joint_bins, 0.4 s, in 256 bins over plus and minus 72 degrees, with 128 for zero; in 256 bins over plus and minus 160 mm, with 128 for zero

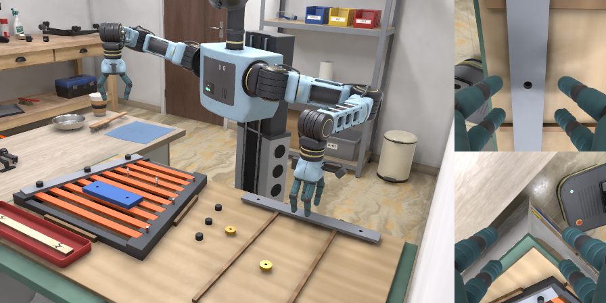R joints 111 64 -93 118 -74 100 75, 400 -240 198, 0 0 -100, -94 34 0, 60, tips 19 -38 131, 19 38 131, -19 37 131, -19 -38 131. L joints 98 138 -99 127 -97 91 13, 183 528 59, 0 0 -100, 91 41 0, 51, tips 18 34 131, 19 -34 131, -19 -34 131, -19 33 131. Torso joints 659. Base. Camera 914 1172 587, -54 -75 -38, -82 57 4

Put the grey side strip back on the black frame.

128 128 128 128 128 128 128 137 128 128 128 128 128 128 128 128 128 128 128 128 127 129 122 129 125 123 129 118 128 128 128 128 128 128 128 128 128 128 128 128 128 128 128 128
